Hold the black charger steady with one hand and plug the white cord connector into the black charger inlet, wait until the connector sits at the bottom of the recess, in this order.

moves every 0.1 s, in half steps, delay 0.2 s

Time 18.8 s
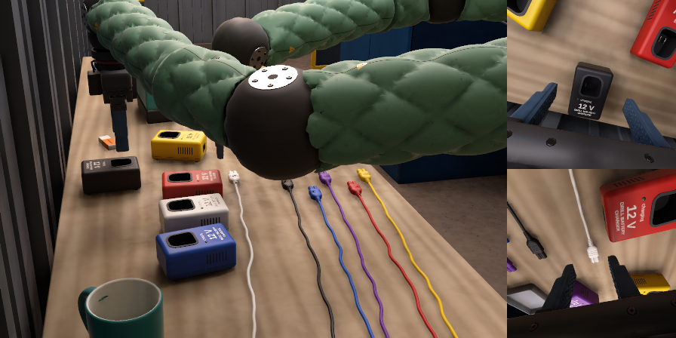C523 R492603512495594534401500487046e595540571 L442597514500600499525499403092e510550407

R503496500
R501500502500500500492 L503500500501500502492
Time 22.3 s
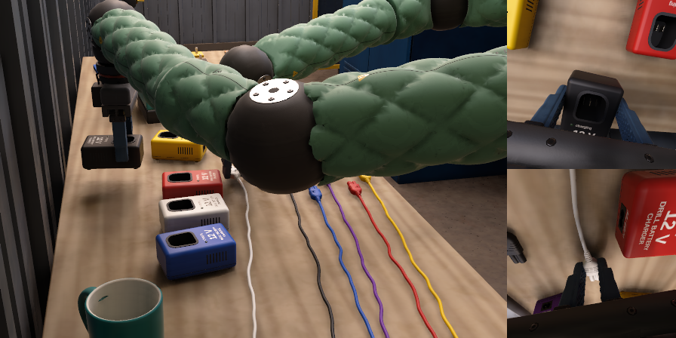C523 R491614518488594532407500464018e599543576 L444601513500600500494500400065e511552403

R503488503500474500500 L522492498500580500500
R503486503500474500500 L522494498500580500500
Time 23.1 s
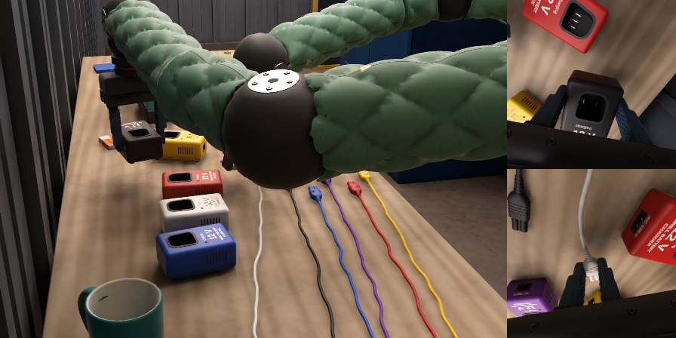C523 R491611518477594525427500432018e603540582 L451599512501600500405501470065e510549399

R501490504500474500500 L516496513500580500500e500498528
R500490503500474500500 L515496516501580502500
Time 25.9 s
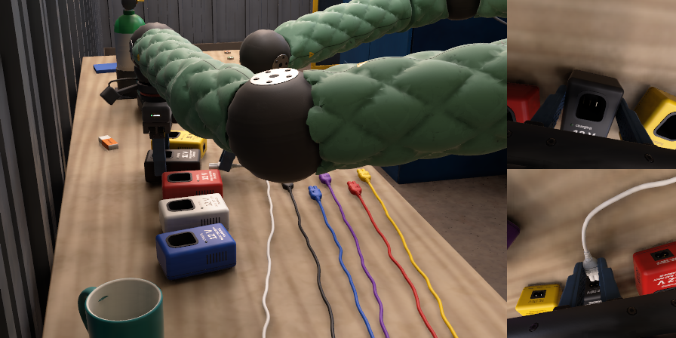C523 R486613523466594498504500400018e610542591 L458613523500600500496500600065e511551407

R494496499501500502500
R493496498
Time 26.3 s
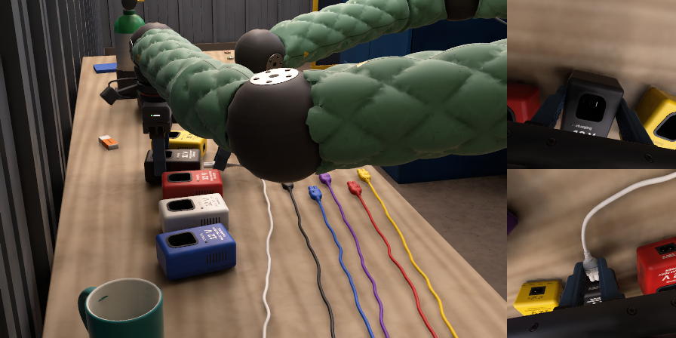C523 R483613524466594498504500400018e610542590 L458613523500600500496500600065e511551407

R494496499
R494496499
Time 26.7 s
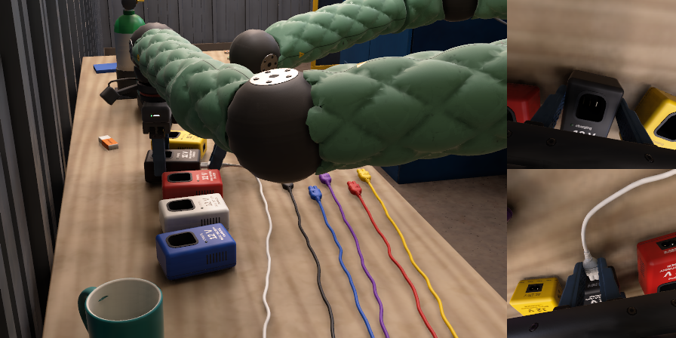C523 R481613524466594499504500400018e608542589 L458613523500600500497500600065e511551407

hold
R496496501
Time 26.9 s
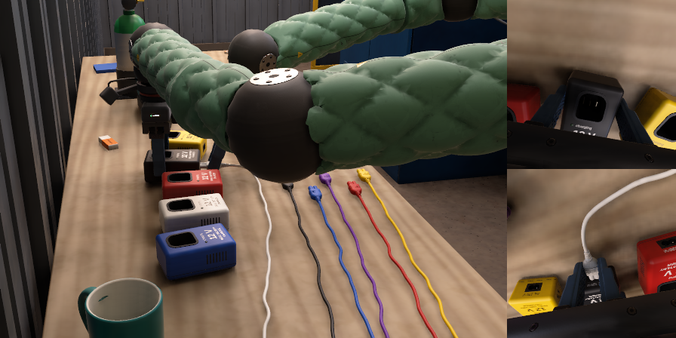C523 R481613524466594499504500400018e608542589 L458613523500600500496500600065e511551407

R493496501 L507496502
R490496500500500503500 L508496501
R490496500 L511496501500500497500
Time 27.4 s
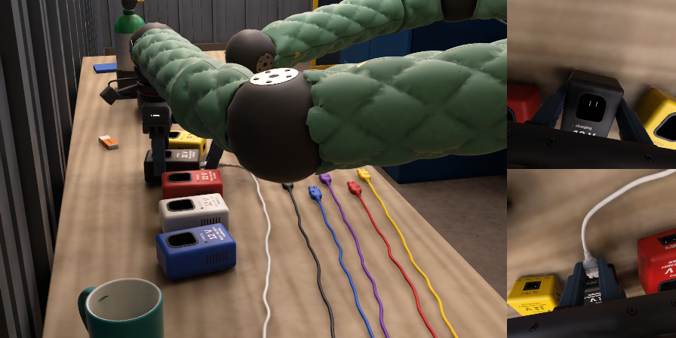C523 R480613524466594498504500400018e607542588 L458613523499600500496500600065e511551406

R487496500 L518498503499502496500
R488496502
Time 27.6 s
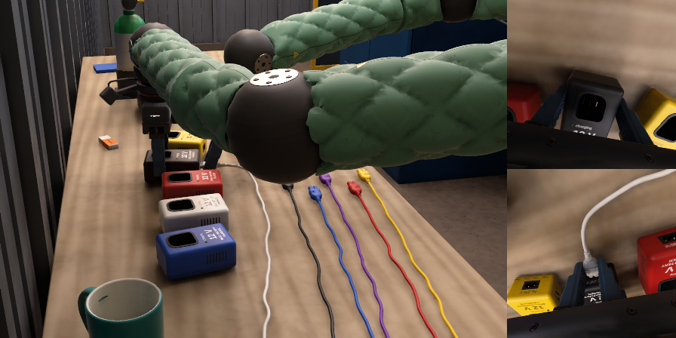C523 R479613523466594498504500400018e607543587 L458613522500600500496500600065e511551406

hold
R490496500 L518498503
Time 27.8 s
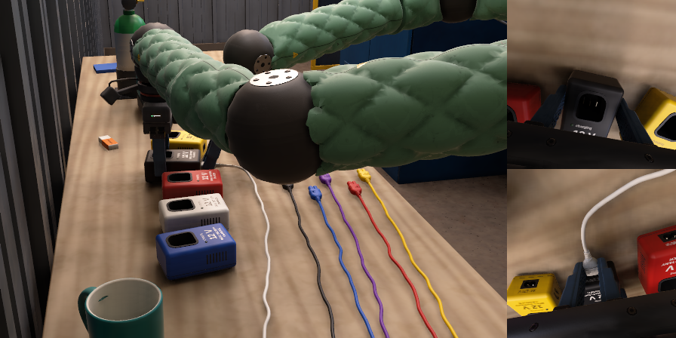C523 R479613523465594498505500400018e607543587 L458613522500600500496500600065e511551406

hold
hold
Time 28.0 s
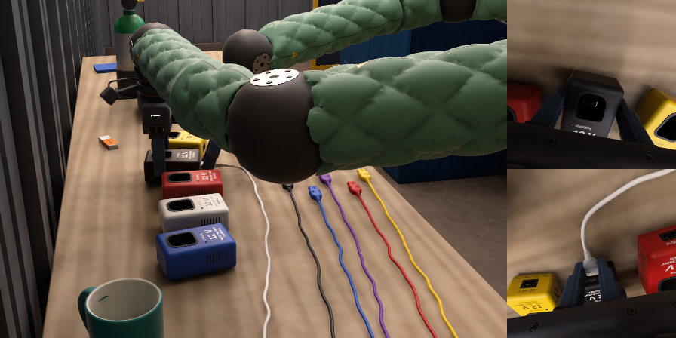C523 R479613523465594498505500400018e607543587 L458613522500600500496500600065e511551406

R493496501 L514498504
R498496501500500503500 L510498502500502497500
R501496502500500500500 L505496503
R503496500 L501496502500500500500
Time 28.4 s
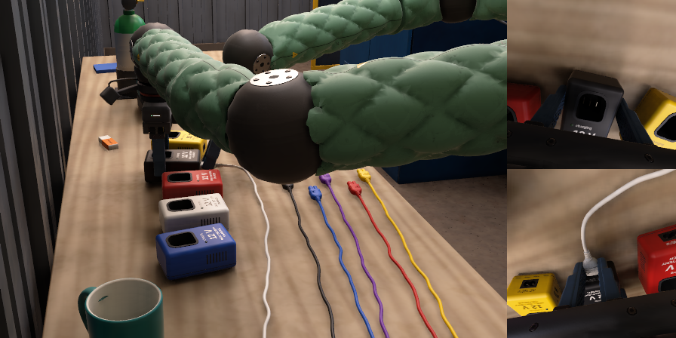C523 R479613523465594498504500400018e607543587 L458613523500600500496500600065e511551406

hold
hold
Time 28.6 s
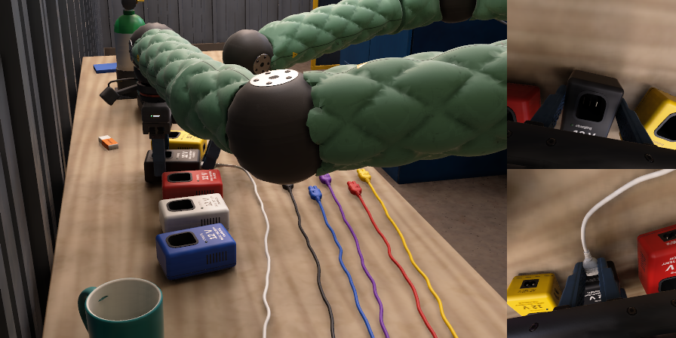C523 R479613524466594498504500400018e607543587 L458613523500600500496500600065e511551407

L503496500
R502496499500500500520 L503496500500500500520
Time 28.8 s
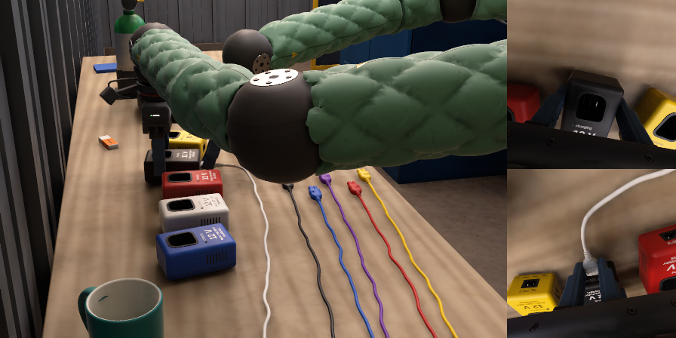C523 R479613524465594498504500400018e607543587 L458613523500600500496500600065e511552407

hold
hold
hold
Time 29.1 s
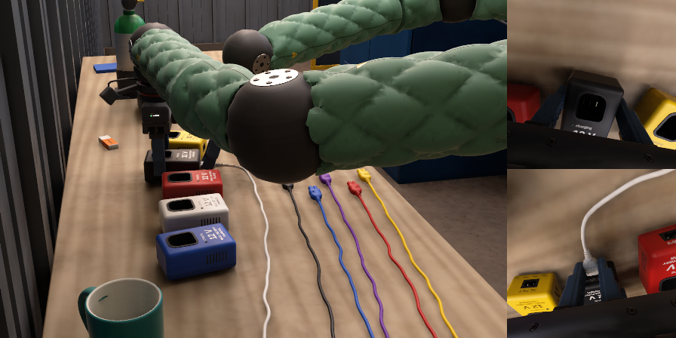C523 R478613524466594499504500400018e607543587 L458613523500600500496500600073e511552407

hold
R508490501 L503490500
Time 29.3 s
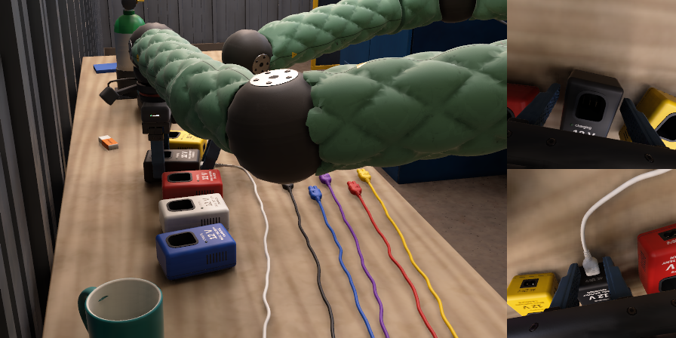C523 R478613523466594498504500400038e607543587 L458613523500600500496500600085e511552407

R514482502 L503482500
R524468501 L502468499
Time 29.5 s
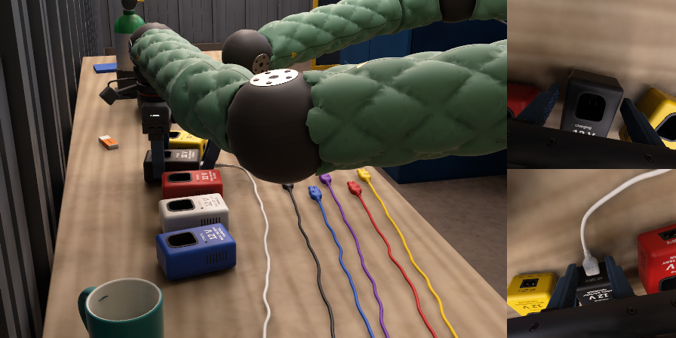C523 R479613523466594498504500400038e607542587 L458613523500600500496500600085e511551407

R534456501 L500456500
R541444503 L500440500
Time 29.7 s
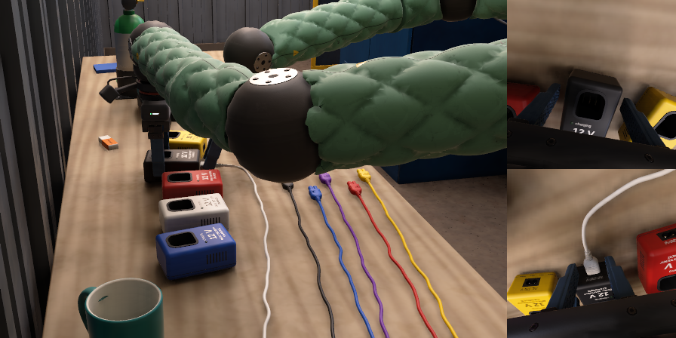C523 R480611524465594498504500400038e608541589 L458611523500600500496500600085e510550407

R545440502 L498432501e497474525
R540446501 L497436500
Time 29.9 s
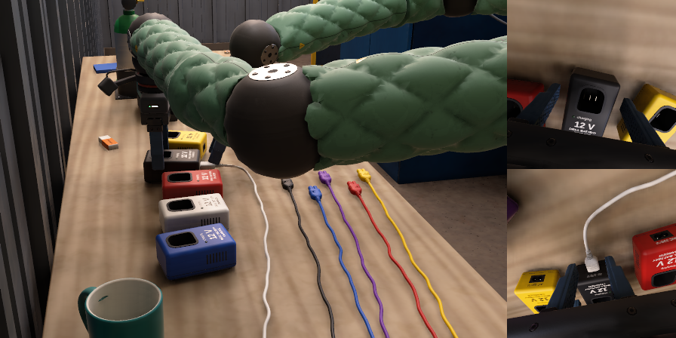C523 R484606524465594499504500400038e611538592 L458606523500600500496500600085e510548407

R532456502 L497446500
R521470501 L500464500
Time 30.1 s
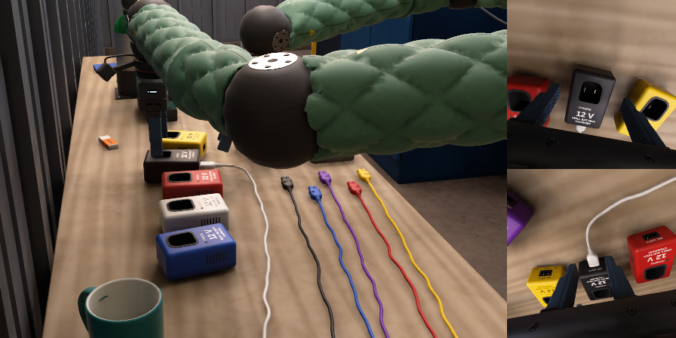C523 R488600524465594498504500400038e613534595 L457599523500600500496500600085e510544407

R516480500 L500474500
hold
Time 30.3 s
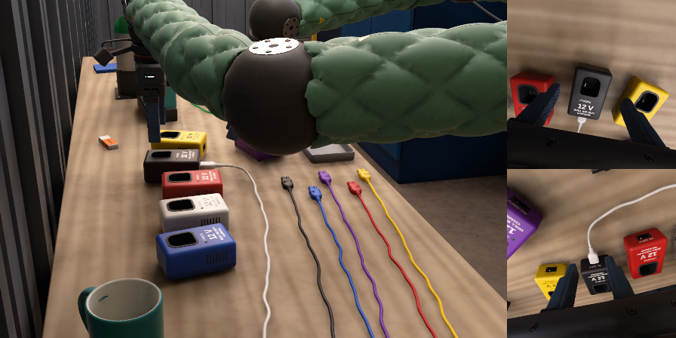C523 R491596524465594498504500400038e615533597 L457595523500600500496500600085e510543407

R506494501 L503492500
hold
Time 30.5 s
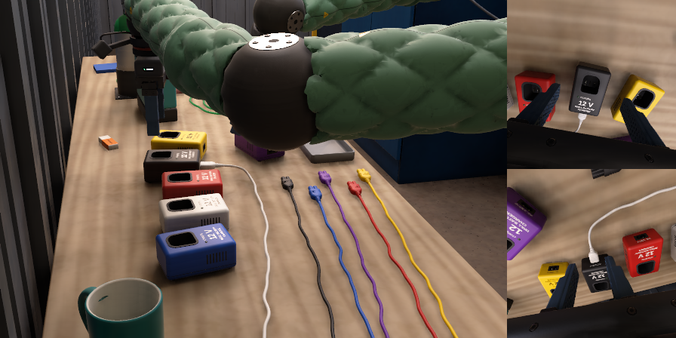C523 R492595524465594498504500400038e615532597 L456593523500600500496500600085e509542407

hold
R503496500
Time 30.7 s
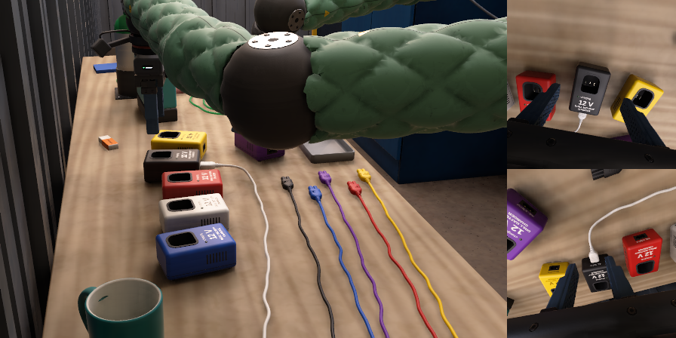C523 R492595524466594498504500400038e615532597 L456593523500600500496500600085e509542407

hold
hold
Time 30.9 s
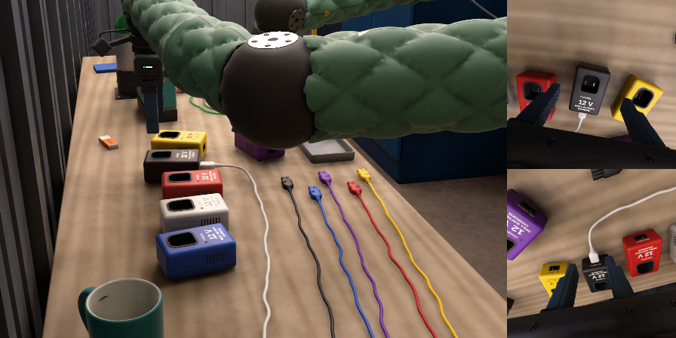C523 R492595524466594498504500400038e615532597 L456592523500600500496500600085e509542407

hold
hold
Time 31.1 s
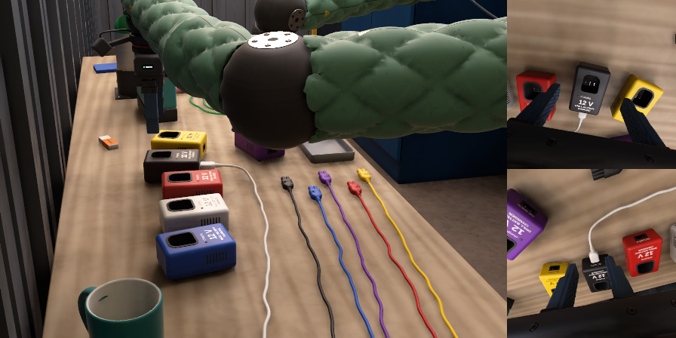C523 R492595524466594498504500400038e615532597 L456592523500600500496500600085e509542407

hold
hold
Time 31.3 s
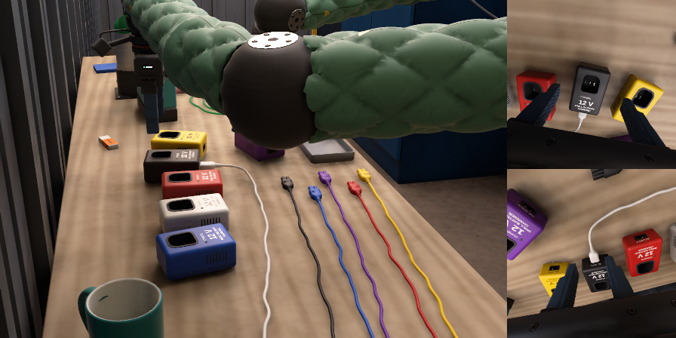C523 R492595524466594498504500400038e615532597 L456593523500600500496500600085e509542407

hold
hold
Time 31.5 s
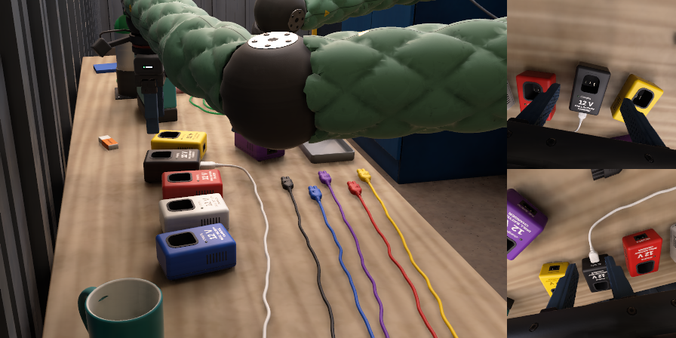C523 R492595524466594498504500400038e615532597 L456593523500600500496500600085e509542407

hold
hold
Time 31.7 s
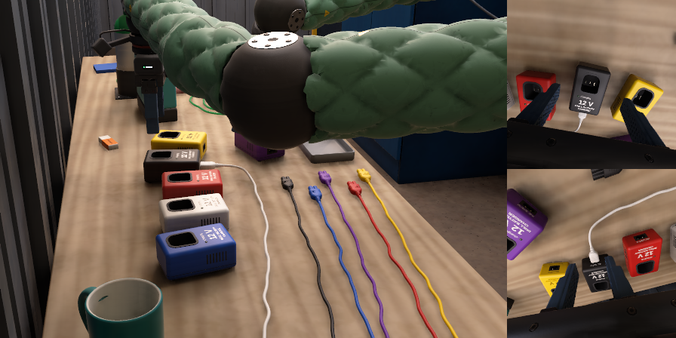C523 R492595524466594498504500400038e615532597 L456593523500600500496500600085e509542407

hold
hold
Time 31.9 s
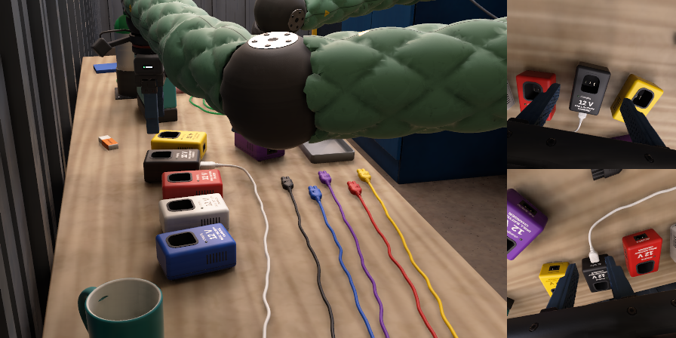C523 R492595524466594498504500400038e615532597 L456593523500600500496500600085e509542407

hold
hold
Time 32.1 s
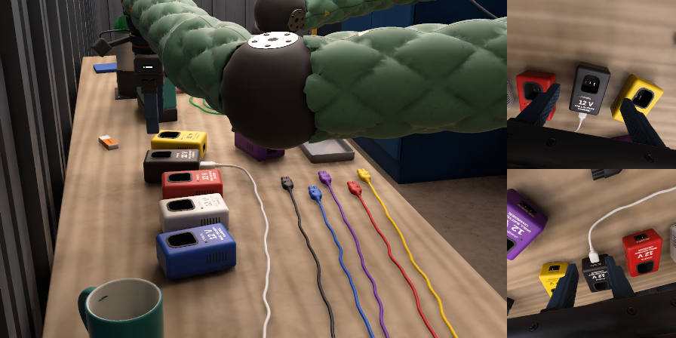C523 R492595524466594498504500400038e615532597 L456593523500600500496500600085e509542407

done
